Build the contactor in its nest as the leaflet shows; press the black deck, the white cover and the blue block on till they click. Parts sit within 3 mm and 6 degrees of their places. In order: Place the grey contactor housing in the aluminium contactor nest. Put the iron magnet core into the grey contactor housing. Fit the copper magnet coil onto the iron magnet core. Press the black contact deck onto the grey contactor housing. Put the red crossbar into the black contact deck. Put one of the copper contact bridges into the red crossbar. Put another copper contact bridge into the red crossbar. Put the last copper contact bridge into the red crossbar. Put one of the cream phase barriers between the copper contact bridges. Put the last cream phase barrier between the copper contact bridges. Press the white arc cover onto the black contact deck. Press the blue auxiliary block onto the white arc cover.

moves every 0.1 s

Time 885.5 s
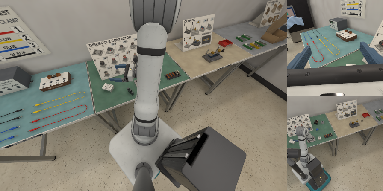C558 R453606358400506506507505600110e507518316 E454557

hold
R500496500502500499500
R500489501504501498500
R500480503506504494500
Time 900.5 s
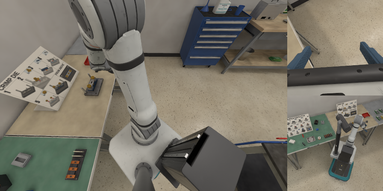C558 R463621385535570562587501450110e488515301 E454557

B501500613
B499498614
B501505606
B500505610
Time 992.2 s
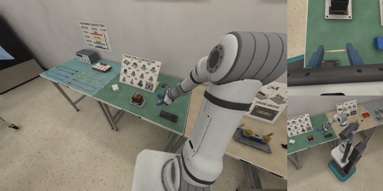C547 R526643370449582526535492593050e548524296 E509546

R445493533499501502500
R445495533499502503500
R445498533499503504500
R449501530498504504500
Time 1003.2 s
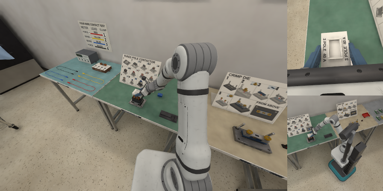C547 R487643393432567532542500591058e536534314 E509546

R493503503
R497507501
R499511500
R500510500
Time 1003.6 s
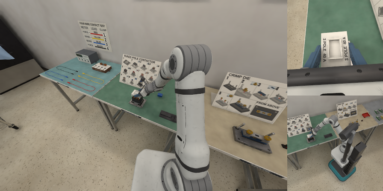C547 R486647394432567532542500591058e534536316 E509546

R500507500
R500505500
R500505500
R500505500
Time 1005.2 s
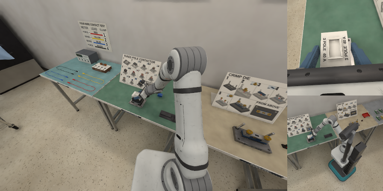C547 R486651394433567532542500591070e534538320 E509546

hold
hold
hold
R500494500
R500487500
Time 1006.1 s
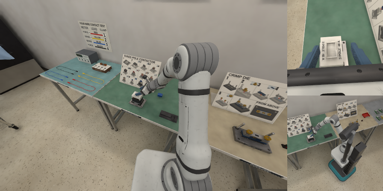C547 R491641396433567533542497591070e537534314 E509546

R546497516501499497500
R552503517500499497500
R554509518500499496500
R554514518499498496500
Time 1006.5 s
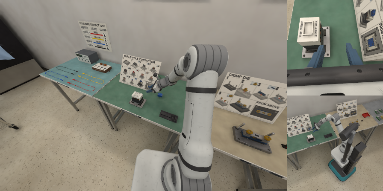C547 R513643403436570532540495591048e546536318 E509546

R553520517498498496500
R550525515497498496500
R540529512496498496500
R528530508496499497500
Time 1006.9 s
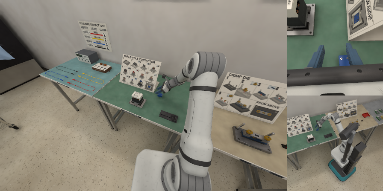C547 R532654409439575526537498593048e555545327 E509546

R516525504497500499500
R506517501498500500500
R501508501
R500503500
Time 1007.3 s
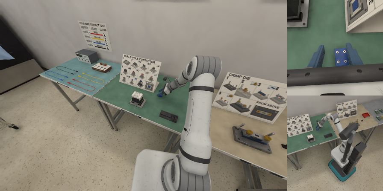C547 R535660410439575524537500593048e558550332 E509546

hold
hold
R504499502
R509500504500499500500
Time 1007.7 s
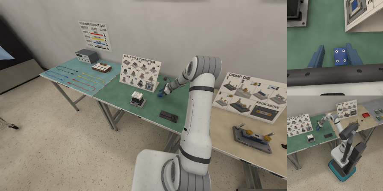C547 R536660411439575524537500593048e559551332 E509546

R510504505
R508509504500499500500
R504513502
R501514501
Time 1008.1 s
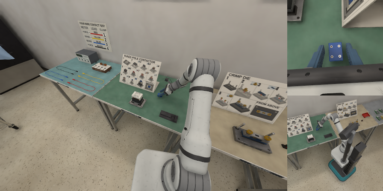C547 R539664412438575523535500593048e561554334 E509546

R500514500
R500512500
R500507499
R500503499
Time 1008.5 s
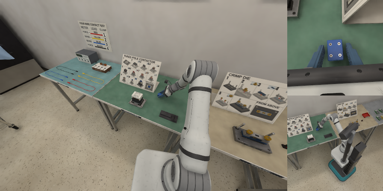C547 R539669412438575523536500593048e561557336 E509546

hold
R500500500500500500475
hold
hold
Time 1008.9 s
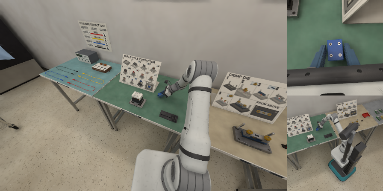C547 R539669412438575524536500593035e561557336 E509546

R500499500
hold
hold
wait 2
R500493500
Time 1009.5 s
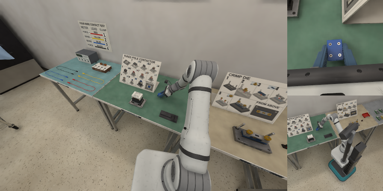C547 R539669412439575524536500593031e561557336 E509546

R498485500501500499500
R493474498502500499500
R486464495503501499500
R475458492503502499500
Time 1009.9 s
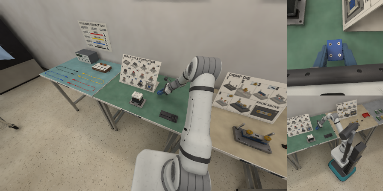C547 R536659411440575526536497593031e558550331 E509546

R465458489503502500500
R458463486502502500500
R454467485502502501500
R450472483
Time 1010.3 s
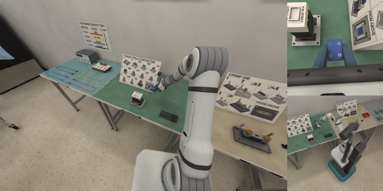C547 R519642406441574531539493592031e548537319 E509546

R448478482500501501500
R447484482499502501500
R447490482498502502500
R453501483497501502500
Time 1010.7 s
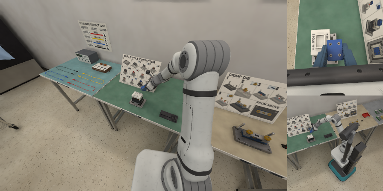C547 R497635398441574532542495591031e538531310 E509546

R462510486496500501500
R477514492496500500500
R490514496497500500500
R498508499
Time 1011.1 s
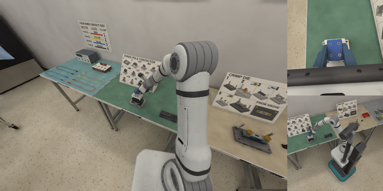C547 R486640394440575528542500591031e533532312 E509546

hold
hold
R501500500
R501502500
R501503499
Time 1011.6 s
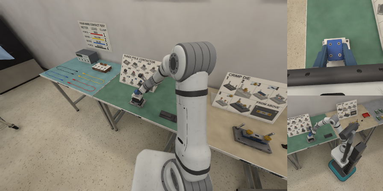C547 R486642394440575528542500591031e533533312 E509546

R500504499
R500505500
R500505500
R500505500
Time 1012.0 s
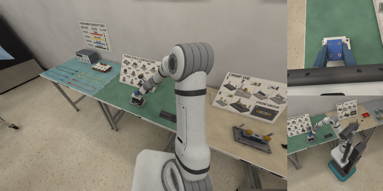C547 R486643394440575528542500591031e533534313 E509546

R500505499
R500505500
hold
R501504500500500499514
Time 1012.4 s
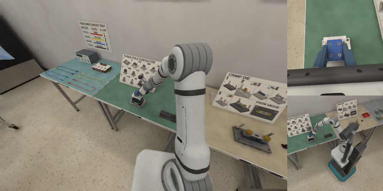C547 R486644394440575528542500591031e533534314 E509546

R500502500500500499512
R501501500
R500498500
hold
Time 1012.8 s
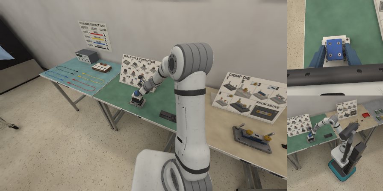C547 R486644394441575528542500591043e533534314 E509546

hold
hold
hold
hold
R500494500
